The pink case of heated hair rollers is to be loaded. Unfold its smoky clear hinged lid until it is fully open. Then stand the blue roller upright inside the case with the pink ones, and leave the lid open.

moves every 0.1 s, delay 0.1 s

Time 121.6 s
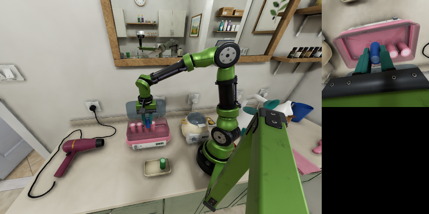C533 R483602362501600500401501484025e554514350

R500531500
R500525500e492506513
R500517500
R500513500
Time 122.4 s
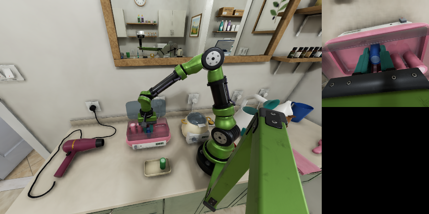C533 R483619362500600500401500484025e547518357

R500501500500500500519
hold
hold
hold
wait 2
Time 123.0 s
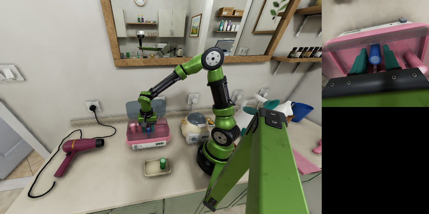C533 R483619362500600500401500484044e547518357

R500493500
R500479500
R500466499500500500540
R500460497500500500540
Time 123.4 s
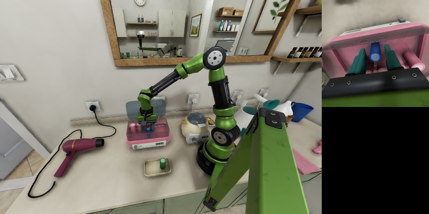C533 R483615362500600500401500484044e549517355

R501457493500500500540
R502455489500500500540
R502459487500500500531
R501469489
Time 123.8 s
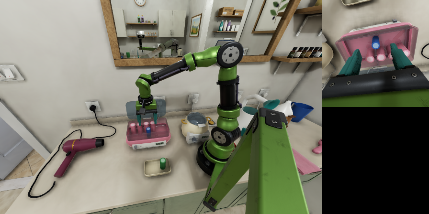C533 R483596359500600500401500484078e556513346

R501481493
R501492497
hold
hold
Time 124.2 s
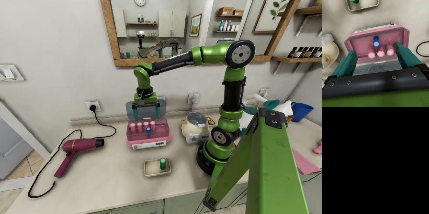C533 R484587355500600500401500484094e559512342

hold
hold
hold
hold
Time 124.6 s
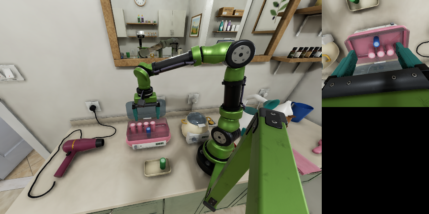C533 R484587356500600500401500484094e559512342

hold
hold
hold
